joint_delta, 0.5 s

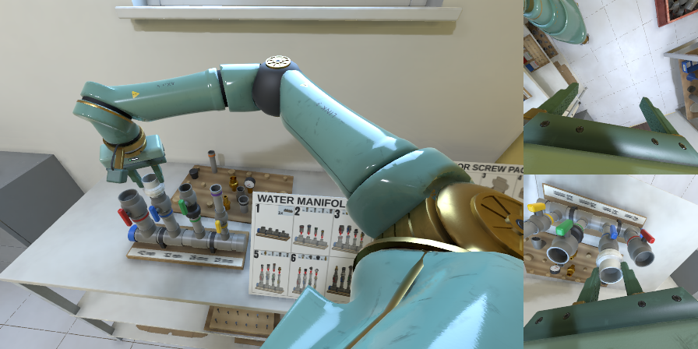R joints 106 24 -103 82 -123 98 -129, 574 -143 300, 23 -10 -97, 39 92 -1, 36. L joints 125 10 63 92 7 135 15, 212 580 530, 0 0 -100, 0 100 0, 110. Torso joints 394. Base. Head -46 40. Camera 107 -61 641, 53 -55 -64, -72 -70 0

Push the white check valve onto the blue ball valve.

R484501500502487489505464 L498499501500500501501500 B500500500
